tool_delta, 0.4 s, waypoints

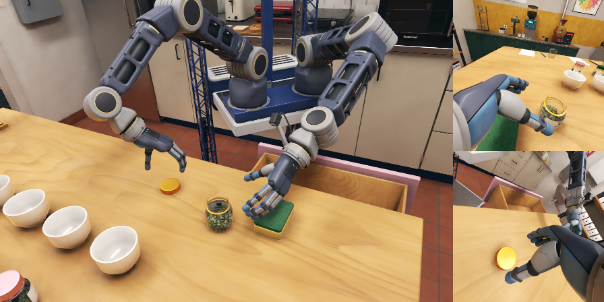R -195 477 664, 0 100 0, 100 0 0, 78, tips 13 -6 104, 18 84 105, 3 84 106, -11 85 102. L 13 461 521, -83 55 5, 5 -1 100, 81, tips 13 10 103, 18 -89 104, 3 -89 105, -11 -90 102. Camera 1456, -4 56 83, 100 7 0

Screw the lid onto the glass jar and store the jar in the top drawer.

R499500520500500497499t500500500i500500500m500500500r500500500 L494498526500503501500
